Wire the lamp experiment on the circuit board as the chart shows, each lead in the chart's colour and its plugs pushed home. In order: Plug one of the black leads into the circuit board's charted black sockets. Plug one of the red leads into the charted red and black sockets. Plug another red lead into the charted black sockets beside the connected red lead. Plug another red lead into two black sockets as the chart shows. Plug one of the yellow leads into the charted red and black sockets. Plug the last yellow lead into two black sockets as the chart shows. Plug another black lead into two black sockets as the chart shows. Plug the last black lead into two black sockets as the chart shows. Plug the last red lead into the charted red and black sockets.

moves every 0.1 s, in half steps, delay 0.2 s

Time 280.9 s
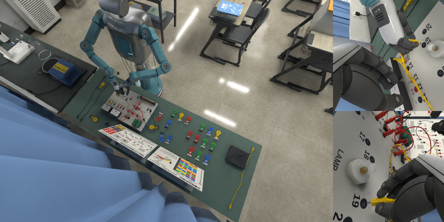C566 R359821439474593475559495420005t515535624i524555625m506554625e307746514 L389795422490589456597500477018t515469625i524437625m506436625e481761464

R500510500
R500508500
R498506500
R500506500
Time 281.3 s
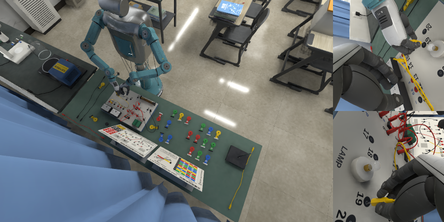C566 R358823439472593477560498420005t515535624i524555625m506554625e309747513 L389795422490589456597500477018t515469625i524437625m506436625e481761464

R500506500
hold
hold
R498508502t501511497i499494498m500494498
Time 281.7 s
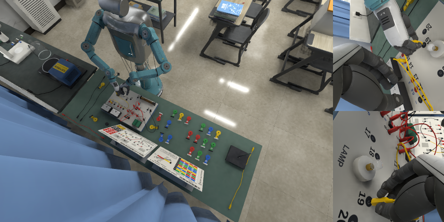C566 R358824439472593477560498420005t515535624i524555625m506554625e309748514 L389795422490589456597500477018t515469625i524437625m506436625e481761464

R498512502t502518494i498491497m499491496
R498514502t502520492i498490496m499490495
R498514502t502520492
R498512502i497489496
